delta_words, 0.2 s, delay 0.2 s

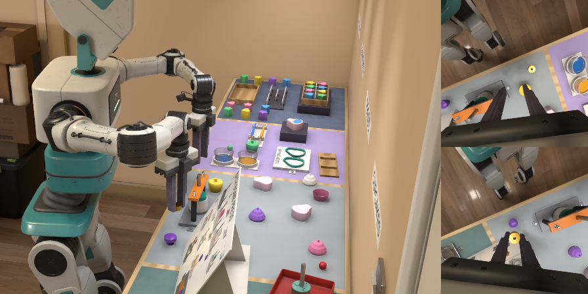R -96 912 1583, 0 100 0, 66 0 75, 27. L -36 912 1913, 0 100 0, 41 1 91, 46. Base. Camera 1049, 1 42 91, 100 -4 0

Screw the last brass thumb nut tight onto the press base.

R right 24 up 19 away 59 ccw 49 close 27 L left 1 down 32 away 77 tipaway 1 ccw 40 B500500500
